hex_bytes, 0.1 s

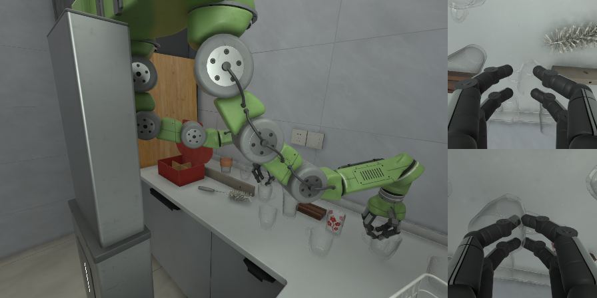R 530 437 583, 8 98 19, -92 0 39, 0, tips 18 -9 146, 18 6 145, -18 5 146, -18 -10 146. L 211 401 900, 13 98 15, -76 0 65, 26, tips 18 21 146, 18 -21 147, -18 -21 147, -18 21 147. Base. Camera 554, 1 27 96, 100 -4 0

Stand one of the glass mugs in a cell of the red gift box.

7BA8176D3803801810FFF80081A7EC7FA7E67E67FA7E57E57FA81A7E676A803839800800800CBE800800800800800800800800800800800800800800800
